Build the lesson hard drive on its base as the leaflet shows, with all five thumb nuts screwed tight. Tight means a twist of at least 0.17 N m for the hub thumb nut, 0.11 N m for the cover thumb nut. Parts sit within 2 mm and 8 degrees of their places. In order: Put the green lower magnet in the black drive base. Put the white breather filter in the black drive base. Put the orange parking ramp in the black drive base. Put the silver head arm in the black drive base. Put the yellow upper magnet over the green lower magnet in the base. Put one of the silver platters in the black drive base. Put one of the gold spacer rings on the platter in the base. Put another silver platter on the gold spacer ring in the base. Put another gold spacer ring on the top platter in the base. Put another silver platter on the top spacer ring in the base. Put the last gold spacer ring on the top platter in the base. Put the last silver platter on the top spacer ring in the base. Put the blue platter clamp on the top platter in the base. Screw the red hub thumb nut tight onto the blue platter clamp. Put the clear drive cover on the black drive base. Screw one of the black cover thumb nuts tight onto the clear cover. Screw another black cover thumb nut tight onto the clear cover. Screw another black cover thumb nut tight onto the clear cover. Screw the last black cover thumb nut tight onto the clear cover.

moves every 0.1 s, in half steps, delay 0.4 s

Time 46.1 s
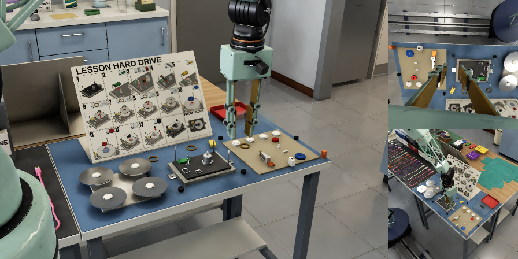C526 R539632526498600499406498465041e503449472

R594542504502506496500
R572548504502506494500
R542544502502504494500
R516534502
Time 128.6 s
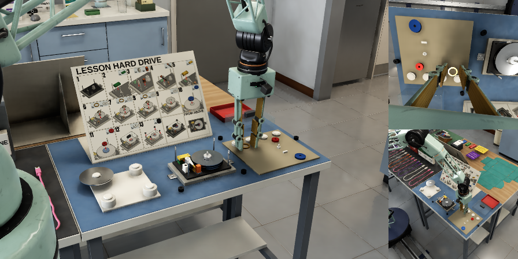C526 R541657555500600500408500461040e503481490

hold
hold
hold
hold
hold
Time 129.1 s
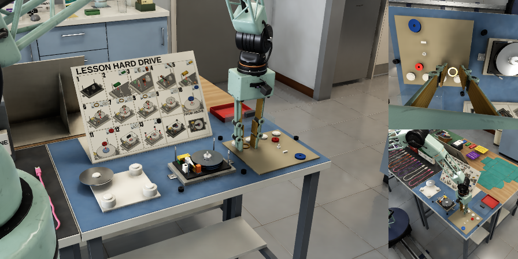C526 R541657555500600500408500461037e503481490

hold
R500484500
R498462498
R488432488
R474416474
R452422454
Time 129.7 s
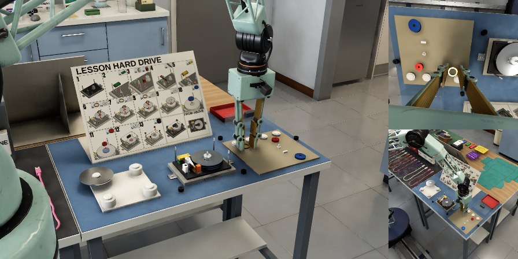C526 R541657555500600500408500461031e503480490

R434442436
R422472424
R418490420
R416504420
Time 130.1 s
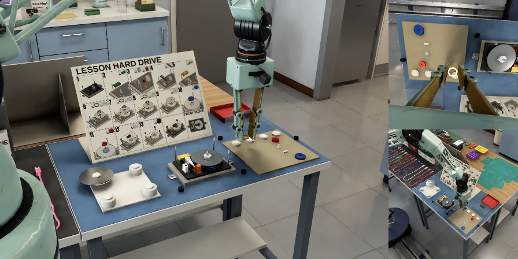C526 R538642551501600502408501461031e499464484

R420514424
R434528436
R454538454
R476540476
